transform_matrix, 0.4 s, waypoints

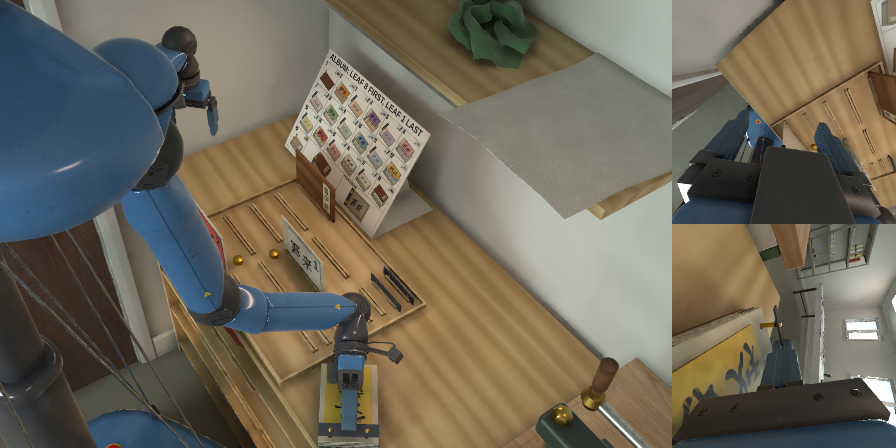R 146 -517 863, -85 -40 -34, -31 -15 94, 1. L 596 125 1025, 0 0 -100, 26 -96 0, 94. Base. Camera -505 -810 2136, 62 31 -72, 46 -89 1
right matrix: 0.428 -0.307 -0.850 0.146 -0.904 -0.152 -0.400 -0.517 -0.006 0.939 -0.343 0.863; gripper: 0.001
left matrix: 0.965 0.263 0.003 0.596 0.263 -0.965 -0.002 0.125 0.002 0.002 -1.000 1.025; gripper: 0.094
base: 0.000 0.000 0.000

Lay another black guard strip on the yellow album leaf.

right matrix: 0.427 -0.311 -0.849 0.146 -0.904 -0.145 -0.402 -0.518 0.002 0.939 -0.343 0.861; gripper: 0.000
